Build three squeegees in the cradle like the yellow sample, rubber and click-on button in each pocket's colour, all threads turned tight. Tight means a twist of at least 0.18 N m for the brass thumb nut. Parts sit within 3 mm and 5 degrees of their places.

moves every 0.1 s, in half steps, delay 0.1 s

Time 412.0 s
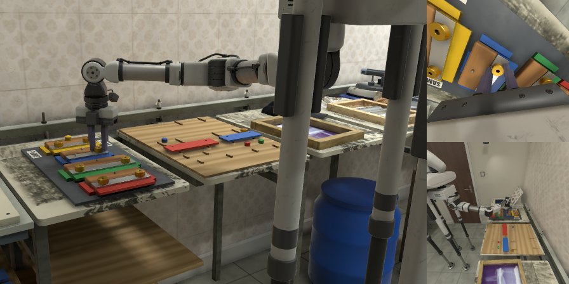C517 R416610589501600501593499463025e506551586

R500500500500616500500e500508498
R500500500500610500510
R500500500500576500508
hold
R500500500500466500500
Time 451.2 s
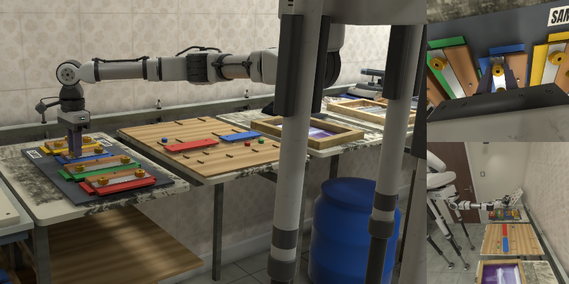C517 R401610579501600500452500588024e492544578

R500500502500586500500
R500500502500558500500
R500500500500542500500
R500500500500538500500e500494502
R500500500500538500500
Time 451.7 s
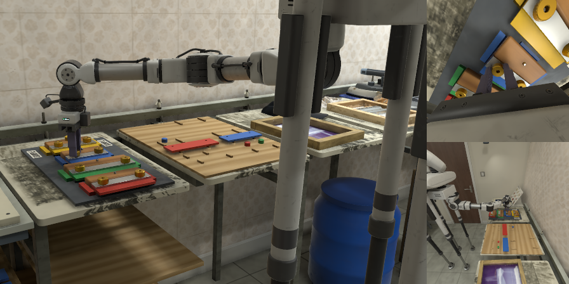C517 R401610579500600501516499599024e492545578

R500500502500544500500
R500500502500568500500
R500500502500596500500
R500500502500612500500e496506498
R500500500500616500500
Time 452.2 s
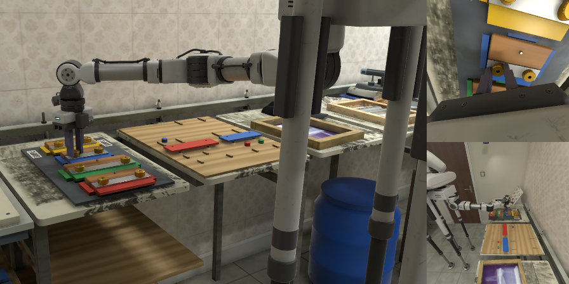C517 R401610579501600501566499575025e492547577

R500500502500616500500e500500500
R500500502500616500500
R500500502500616500500
R500500502500616500500e500506498
R500500502500616500500
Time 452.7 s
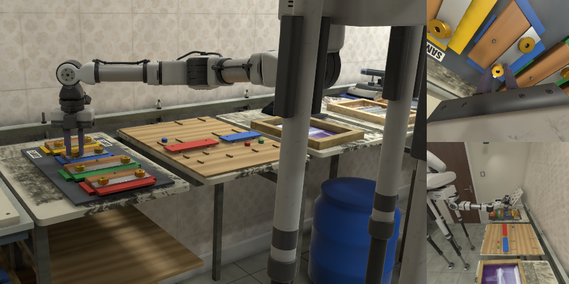C517 R401610579501600501599499483024e492548577

R500498502500616500500
R500500502500616500500e500510498
R500500502500610500510
R500500502500576500509
hold
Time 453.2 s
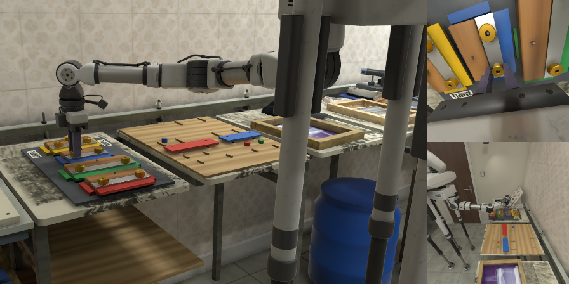C517 R401610579501600501541500409024e492550576

R500500502500468500500e502492502
R500500500500414500500
R500500500500386500500
R500500498500382500500e502492502
R500500498500382500500
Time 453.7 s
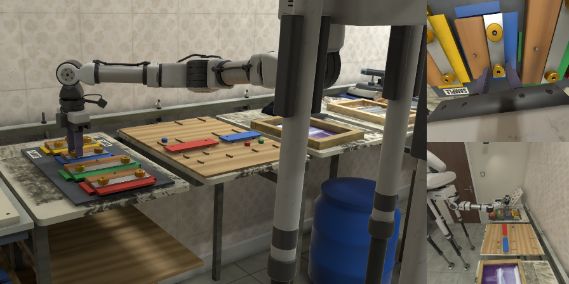C517 R401610580501600501580500441033e492549577

R500498500500382500500e504484504
R500500500500382500500
R500500500500382500500
R500500500498382500500e500494500
R500500500500382500500
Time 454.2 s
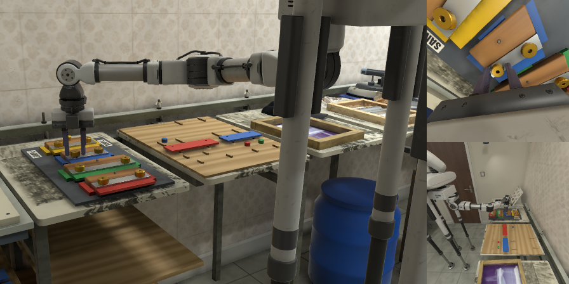C517 R401610580501600501592499539033e492547577

R500500500500382500500
R500502498500382500500e502490502
R500500500500382500500
R500498502500382500500
R500500500500382500500e498496500
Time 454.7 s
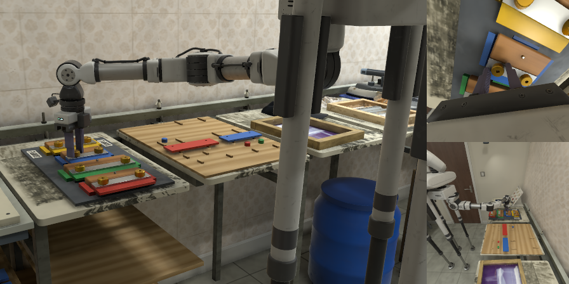C517 R401610580501600501513499599033e492545578

R500500498500382500500
R500500500500382500500
R500500500500384500500e496494500
R500500500500384500500
R500500500500382500500e500492500
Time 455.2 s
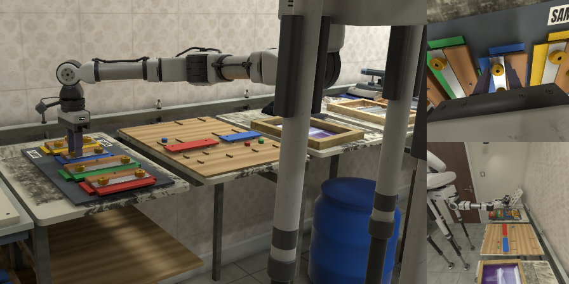C517 R401610580501600501422500562033e491544578

R500500500500382500500
R498500500500382502500e500492502
R500500500500382500500
R500500500500382500500
R500500500500382500500e500496500
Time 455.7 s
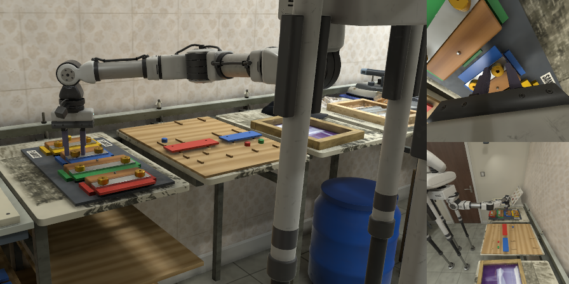C517 R401610580501600501407501464033e491543578

R500500500500382500500
R500500500500382500500
R500500500500390500500e502498500
R500500500500428500500
R500500500500470500500
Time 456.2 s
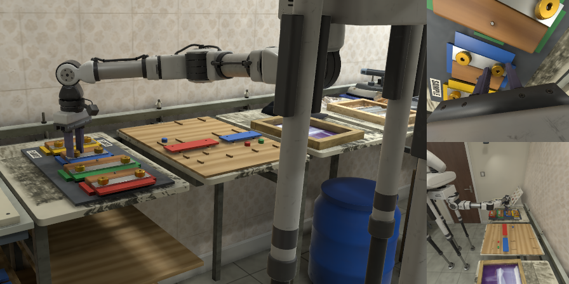C517 R401610580501600501478501402033e491542578

hold
R500500500
R500500500500502500467
R500498500500506500500
R500500500500518500500
